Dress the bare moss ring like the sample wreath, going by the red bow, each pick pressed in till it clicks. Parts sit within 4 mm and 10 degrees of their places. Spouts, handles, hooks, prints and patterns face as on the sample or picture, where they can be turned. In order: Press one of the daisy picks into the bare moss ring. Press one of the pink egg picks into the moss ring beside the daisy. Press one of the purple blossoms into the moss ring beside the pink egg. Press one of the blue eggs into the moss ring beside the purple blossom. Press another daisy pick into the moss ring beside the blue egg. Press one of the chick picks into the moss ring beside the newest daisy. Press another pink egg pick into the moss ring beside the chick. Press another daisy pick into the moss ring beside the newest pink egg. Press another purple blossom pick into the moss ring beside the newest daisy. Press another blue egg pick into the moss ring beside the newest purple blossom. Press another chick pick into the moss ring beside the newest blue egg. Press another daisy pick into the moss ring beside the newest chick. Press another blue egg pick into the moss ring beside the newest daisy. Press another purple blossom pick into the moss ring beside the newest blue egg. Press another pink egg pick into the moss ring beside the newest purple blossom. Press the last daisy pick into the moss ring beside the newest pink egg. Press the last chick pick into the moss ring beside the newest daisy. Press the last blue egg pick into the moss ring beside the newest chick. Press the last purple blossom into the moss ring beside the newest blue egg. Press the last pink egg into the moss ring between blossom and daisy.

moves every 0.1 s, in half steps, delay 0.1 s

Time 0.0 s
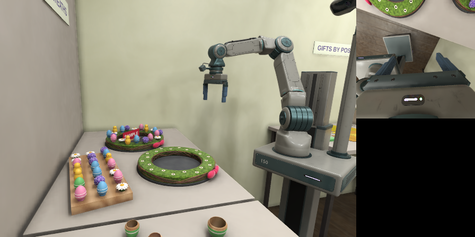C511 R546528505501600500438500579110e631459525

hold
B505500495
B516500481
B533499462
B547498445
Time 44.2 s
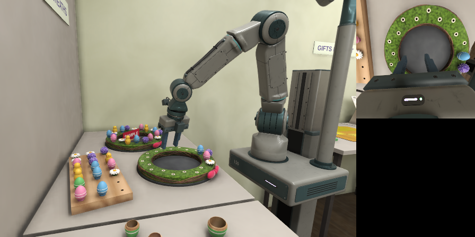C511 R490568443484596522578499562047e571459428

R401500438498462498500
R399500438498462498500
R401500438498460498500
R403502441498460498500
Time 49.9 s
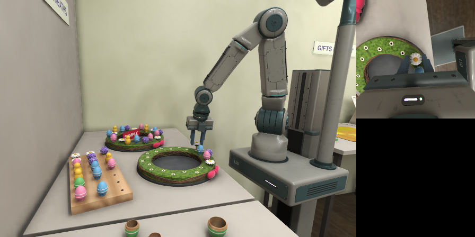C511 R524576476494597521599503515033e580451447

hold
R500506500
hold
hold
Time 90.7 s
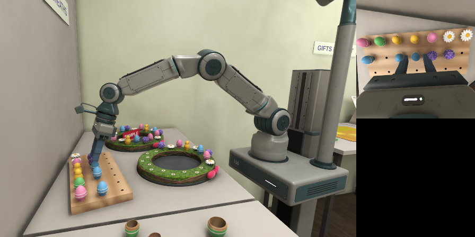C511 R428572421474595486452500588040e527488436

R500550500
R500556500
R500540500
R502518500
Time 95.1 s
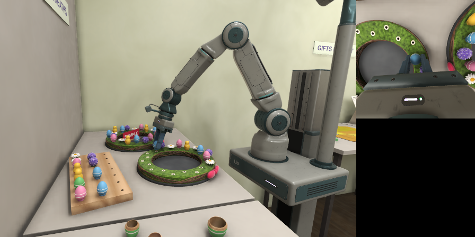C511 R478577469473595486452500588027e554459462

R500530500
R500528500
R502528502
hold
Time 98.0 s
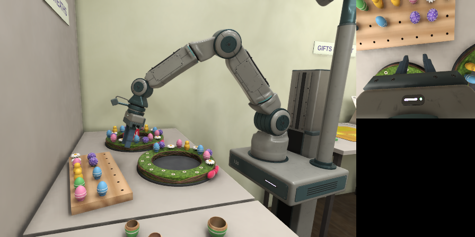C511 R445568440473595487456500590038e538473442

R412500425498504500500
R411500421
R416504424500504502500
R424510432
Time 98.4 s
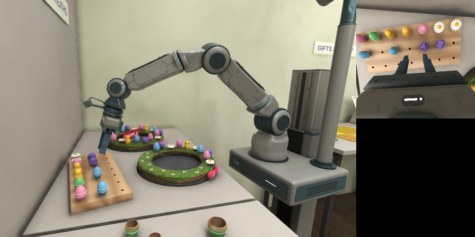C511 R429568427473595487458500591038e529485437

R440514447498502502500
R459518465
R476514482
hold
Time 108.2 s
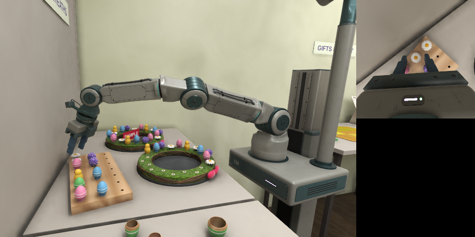C511 R403572439461591512528499596047e514514436

R500560500
R500540498
R500518498
R500508500
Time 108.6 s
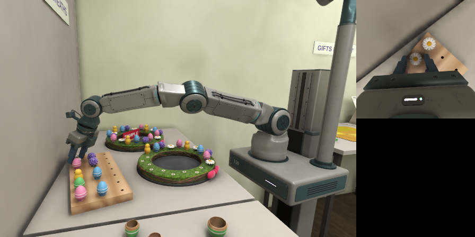C511 R403582439461591512528499596047e513518435

hold
R500498500500500500474
R500500500
hold
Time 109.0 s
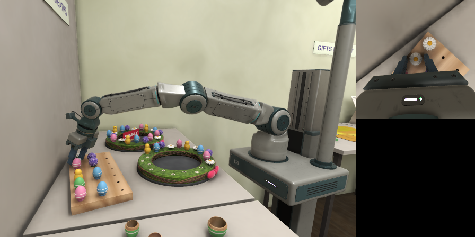C511 R403582439461591512528499596034e513518435

hold
R500496500
R500478500
R502454500
R512428503500502500500
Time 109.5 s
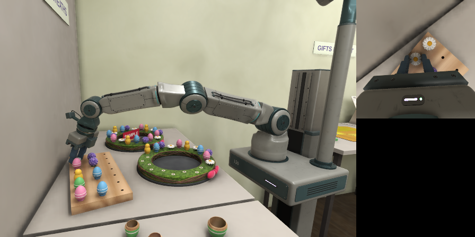C511 R403581439461592512528499596033e513518436

R525414506500504500500
R551424510500508500500
R573446514500510500500e567396457
R594470519500510500500e579396454
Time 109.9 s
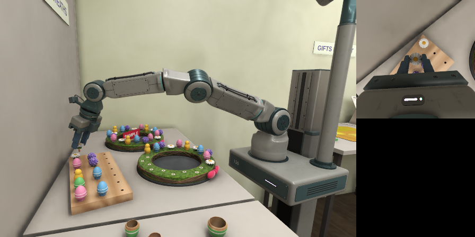C511 R410565440462591513532500595033e522499431

R602488522500510500500
R606500524502512498500
R606502524502512498500
R604502522500512498500
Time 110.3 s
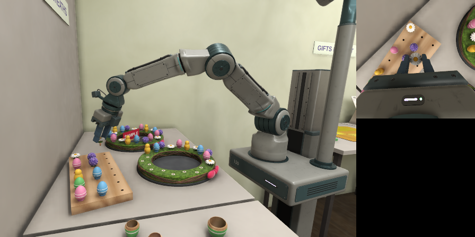C511 R428562444462591515538500593033e534485426

R606500524500512498500
R606500524500512498500
R604502522500512498500
R596508522502510498500
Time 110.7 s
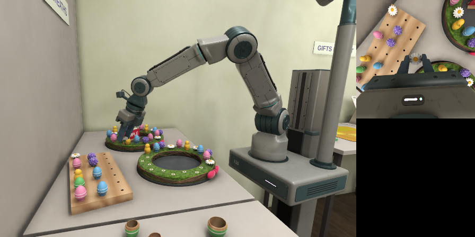C511 R452562449464591518546500589033e553469424

R586516519502510500500
R565534515500508500500
R545548510500506498500
R523550506
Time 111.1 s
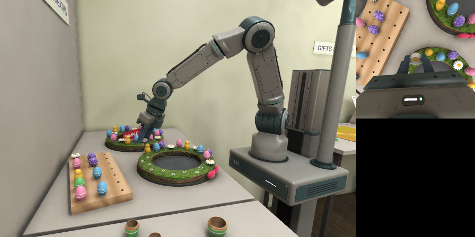C511 R467566452465591521551500586033e560465424

R508540501
R502522500
hold
hold
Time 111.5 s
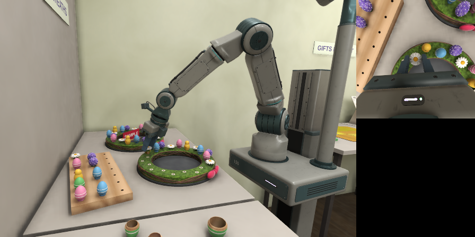C511 R470574453466592521552499585033e558467423

hold
R500506500
R500514500
R500522500
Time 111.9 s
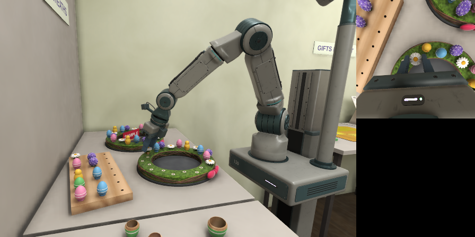C511 R470575453466592521552499585033e558467423

R500522500
R500514500
R500506500
hold
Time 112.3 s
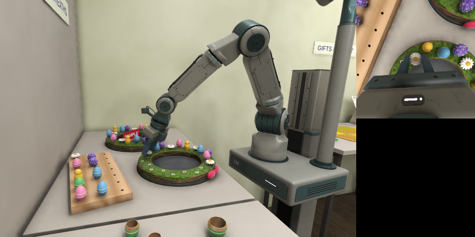C511 R470578452466592521552499585033e556468423

hold
R500510500
R500520500
R500530500
R502530500
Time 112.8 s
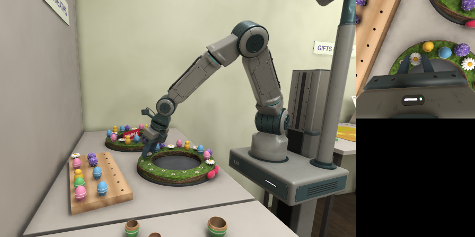C511 R470580453466591521552500585033e554469423

R502532500
hold
hold
R502514500
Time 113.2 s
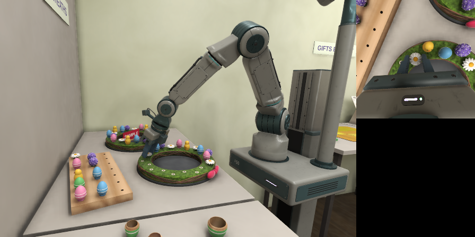C511 R470580453464591522552500586033e554469422

R502498500
R502494500
hold
hold
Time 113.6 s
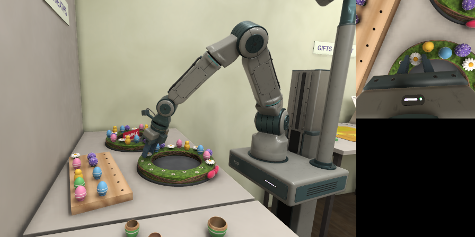C511 R470580453466591521552500585033e555469423

R502494500500500500511
hold
hold
hold
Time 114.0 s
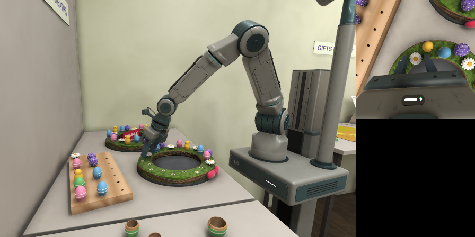C511 R470579452465591521552500586044e555468423

R500496500
R500476500e512496495
R500456500
R498444496500496500500
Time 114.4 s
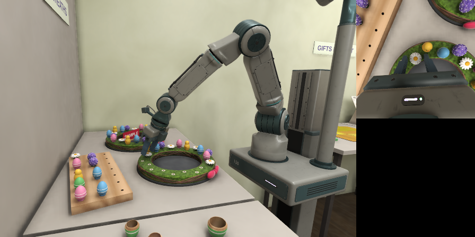C511 R470575452466591521552500586044e558467422

R493448492500492498497
R485466483500484498500
R473488468498474498500
R464500457498466498500
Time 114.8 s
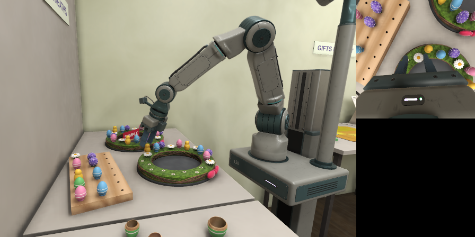C511 R467568449464592517542500591041e560464426

R458502451498464498500
R458500445500462496500
R455500443500460496500
R456500445500460496500
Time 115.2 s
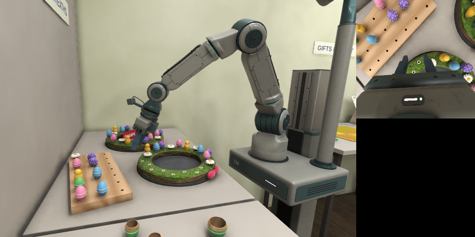C511 R458568438464593507516499599041e554466429

R456500447498462498500
R456500445498462498500
R456500445500460496500
R456500445500460496500
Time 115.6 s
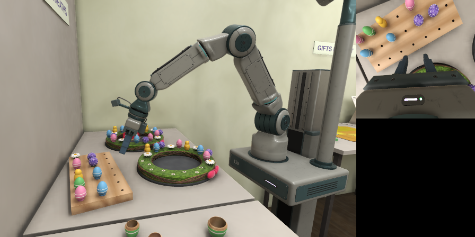C511 R450568428465594497492500600041e548469432

R458500445500460496500
R458500445500462498500
R456502447500462498500
R460508451500464498500
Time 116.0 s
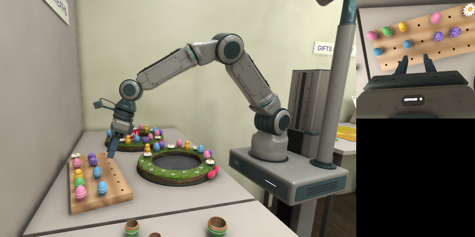C511 R440568416470595488461500592041e537477434

R465514459502468498500
R475518468500476498500
R484520479500484500500
R493512492
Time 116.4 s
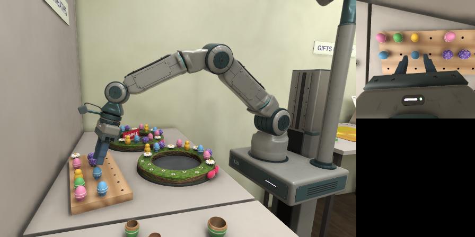C511 R434571409474595483445500584041e531484434

hold
R500500500500500500500
hold
hold
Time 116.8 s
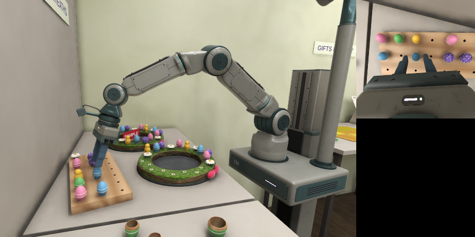C511 R434572409474595483444500583041e530485434

R500526500e495510492
R500550502e489520491
R500556500
R500538500
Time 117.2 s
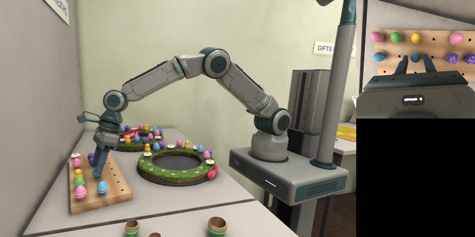C511 R434578409474595483444500583041e529487433

R500518500
hold
hold
R500498500500500500473
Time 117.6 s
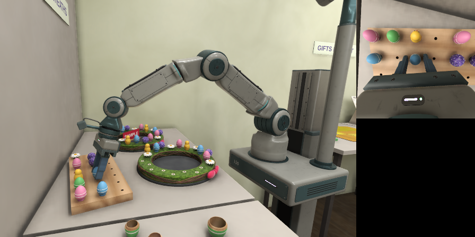C511 R434582409474595483445500583041e528489433

R500500500
hold
hold
R500496500
R500478500
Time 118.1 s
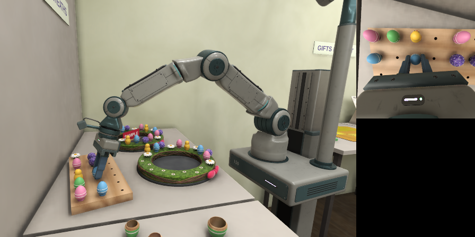C511 R434582409474595483445500583027e528489433

R502454502
R509428507
R517416517
R535422535
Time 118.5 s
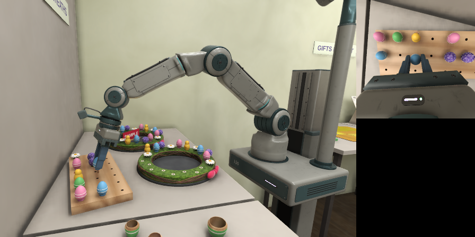C511 R436569410474595483444500583027e532482434

R552444554
R563470567
R570488573
R572500575
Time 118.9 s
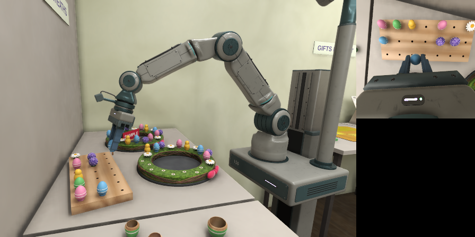C511 R446561421474595483445500583027e540472440

R572502575
R568508571
R561516563
R546534547
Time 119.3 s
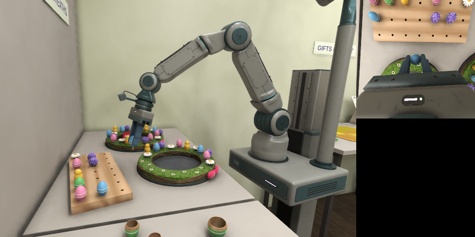C511 R461562436474595482445500583027e550463448

R530548530
R515550517e486506501
R507538508
R502520502
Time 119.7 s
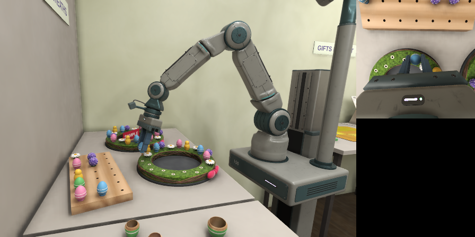C511 R466572441474595483444500583027e550462451

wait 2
R500500500
hold
R500508500
R500516502
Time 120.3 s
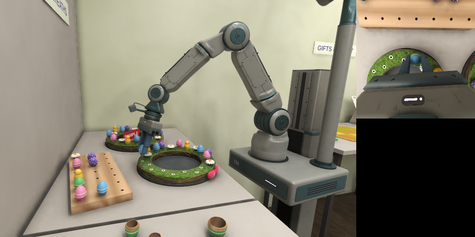C511 R466573441474595483444500583027e550462451

R500522502
R500522502
R500514500
hold
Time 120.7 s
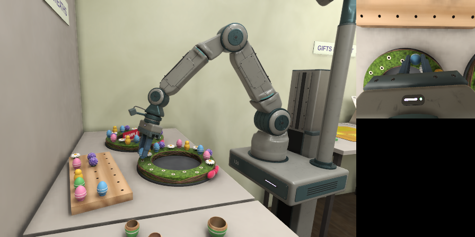C511 R467577441474595483444500583027e548463452

hold
hold
R500510500
R500522500
R500530500
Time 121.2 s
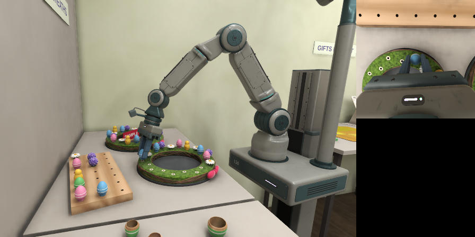C511 R466578441474595483444500583027e547464452

R500530500
R500532502
hold
hold
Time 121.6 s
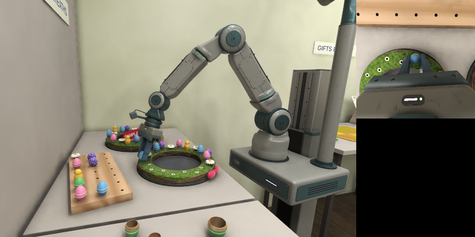C511 R466580441473594482444500583027e546464453

R500514502
R500498500
R500494500
hold
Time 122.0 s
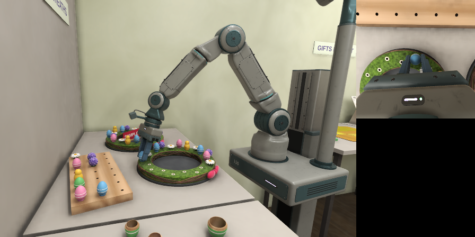C511 R466580441474595483444500583027e547464452

R500494502
hold
R500494502500500500511
hold
hold
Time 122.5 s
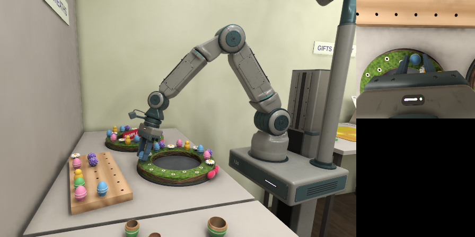C511 R466579442474595483444500583038e547464452

hold
R500498500
R502478500
R500456500
R496446498500504500500
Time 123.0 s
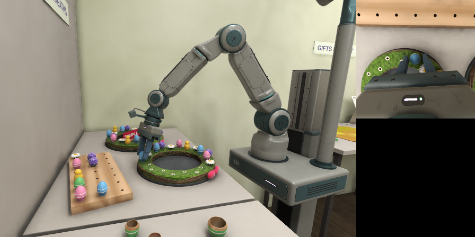C511 R466577442474595483444500583038e548464452

R486452495500510500505
R461470491500518500500
R435488487500526500500
R408500483500534500500
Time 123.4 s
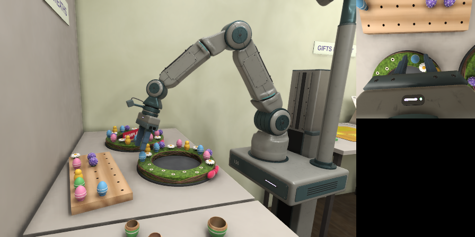C511 R461567440473595485452500588043e549463448

R392504478500540500500
R386502477500542500500
R388502477500542500500
R396506480500538500500e436588453
